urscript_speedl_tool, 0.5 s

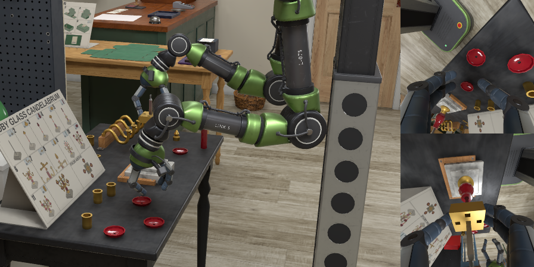R -137 546 1811, -5 94 -33, 98 -2 -20, 50, tips 0 -33 145, 12 34 146, -12 34 146. L -103 635 1443, 10 92 38, -87 27 -41, 37, tips 0 28 145, 12 -27 147, -12 -27 147. Base. Camera 1491, 1 32 95, 100 -3 0

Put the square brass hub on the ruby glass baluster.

speedl(in_tool([0.022, -0.001, 0.062, 0.00, 0.00, 0.00]), a=5) # right
rq_move(184) # right
set_thumb([0.000, 0.000, 0.000]) # right
set_index([0.000, 0.000, 0.000]) # right
set_middle([0.000, 0.000, 0.000]) # right
speedl(in_tool([0.000, 0.000, 0.000, 0.00, 0.00, 0.00]), a=5) # left
rq_move(180) # left
set_thumb([0.000, 0.000, 0.000]) # left
set_index([0.000, 0.000, 0.000]) # left
set_middle([0.000, 0.000, 0.000]) # left
set_base([0.000, 0.000, 0.000])
